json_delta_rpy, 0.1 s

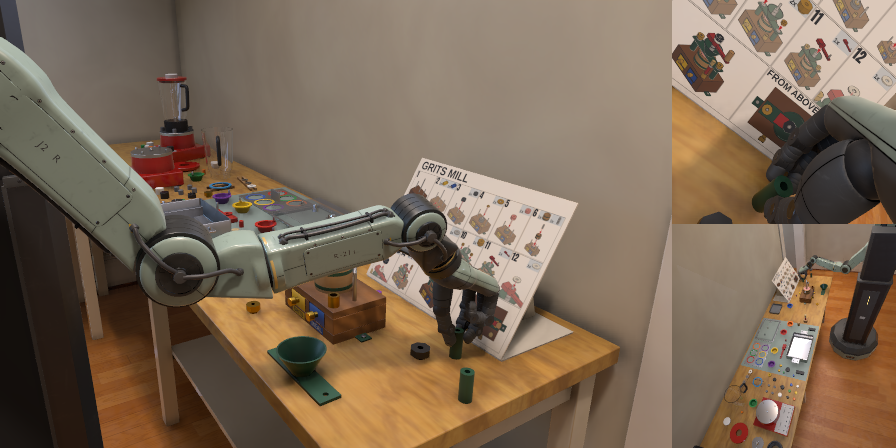R 198 684 827, 1 -1 -100, -1 100 -1, 13, tips 19 39 148, 31 71 151, 8 70 149, -13 49 73. Base. Camera 815 49 1327, -80 50 -33, 53 85 0

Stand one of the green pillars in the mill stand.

{"arm": {"position": {"x": -2.2, "y": 0.7, "z": 10.8}, "grip": 0.00}}
